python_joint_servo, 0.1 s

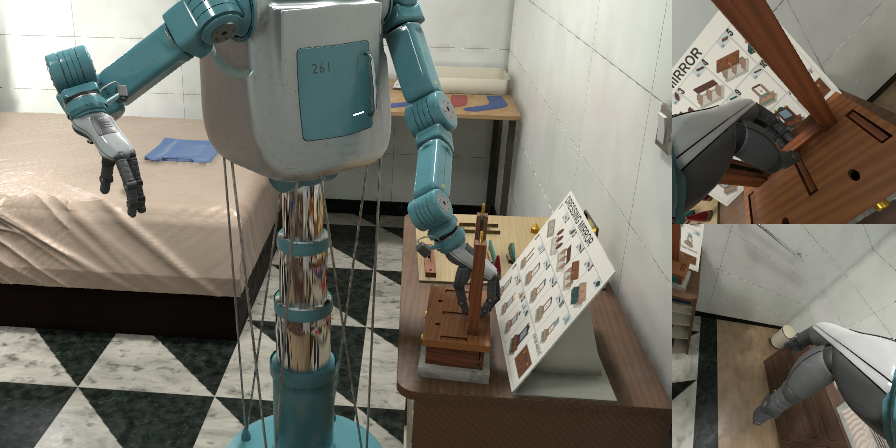R joints -43 33 71 123 76 -84 -21, 189 -540 395, -1 1 -100, 100 -1 -1, 96, tips 15 -12 123, 21 106 124, 4 106 125. L joints 37 -4 -69 46 -5 -70 102, 474 58 98, 1 -3 -100, -80 -59 1, 14, tips 16 -31 124, 24 -61 126, 7 -61 125. Torso joints 554. Base. Camera 1310 -1065 832, -69 62 -38, 66 75 1
right.servo_j([-0.746, 0.569, 1.247, 2.149, 1.322, -1.460, -0.375])
right.gripper.move(0.096)
right.move_thumb(0.015, -0.012, 0.123)
right.move_index(0.021, 0.106, 0.124)
right.move_middle(0.004, 0.106, 0.125)
left.servo_j([0.637, -0.062, -1.196, 0.810, -0.079, -1.218, 1.776])
left.gripper.move(0.014)
left.move_thumb(0.016, -0.031, 0.124)
left.move_index(0.024, -0.061, 0.126)
left.move_middle(0.007, -0.061, 0.125)
torso.move(0.554)
base.move(0.000, 0.000, 0.000)

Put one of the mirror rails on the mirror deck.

right.servo_j([-0.746, 0.569, 1.247, 2.150, 1.322, -1.461, -0.374])
left.servo_j([0.635, -0.033, -1.191, 0.892, -0.070, -1.271, 1.762])
left.gripper.move(0.019)
left.move_thumb(0.016, -0.030, 0.124)
left.move_index(0.024, -0.064, 0.126)
left.move_middle(0.007, -0.064, 0.125)
